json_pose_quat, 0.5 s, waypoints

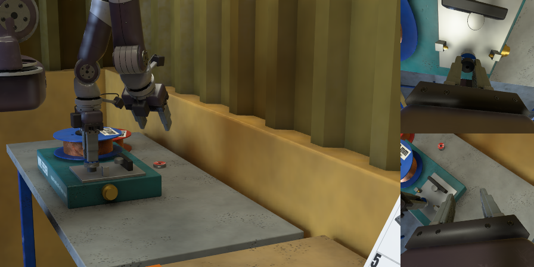R 419 -31 217, 42 49 -76, 75 -66 -1, 54. L 294 124 112, 0 0 -100, 0 -100 0, 26. Base. Camera -93 -1454 527, 40 89 -22, 91 -41 0
{"right": {"position": [0.419, -0.031, 0.217], "rotation": [0.145, -0.856, -0.387, -0.311], "gripper": 0.054}, "left": {"position": [0.294, 0.124, 0.112], "rotation": [0.001, -1.000, -0.002, 0.000], "gripper": 0.026}, "base": [0.000, 0.000, 0.000]}

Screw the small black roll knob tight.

{"left": {"position": [0.294, 0.126, 0.111], "rotation": [0.002, -0.999, -0.053, -0.005], "gripper": 0.040}}
